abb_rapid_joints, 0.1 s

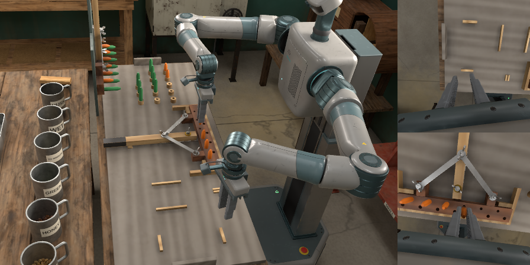R joints 85 22 -87 120 -94 93 -82, 470 -31 107, 0 0 -100, 0 -100 0, 15. L joints 115 75 -111 105 -83 91 -140, 517 514 180, 0 -1 -100, 19 -98 1, 34. Torso joints 750. Base. Camera 861 1321 1204, -21 -74 -64, -97 21 8
T_ROB_R: MoveAbsJ [84.9,22.2,-87.2,120.0,-93.7,93.1,-82.2], vmax, fine, tool0;
T_ROB_R: g_MoveTo 15.3;
T_ROB_L: MoveAbsJ [114.7,75.2,-111.4,104.9,-83.3,90.5,-140.5], vmax, fine, tool0;
T_ROB_L: g_MoveTo 34.1;
Set_torso [750.5];
Set_base [0.0,0.0,0.0];

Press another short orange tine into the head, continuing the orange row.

T_ROB_R: MoveAbsJ [84.9,22.3,-87.1,120.0,-93.7,93.0,-82.3], vmax, fine, tool0;
T_ROB_R: g_MoveTo 0.3;
T_ROB_L: MoveAbsJ [114.7,75.2,-111.4,104.9,-83.3,90.5,-140.6], vmax, fine, tool0;
Set_base [0.1,0.1,0.0];
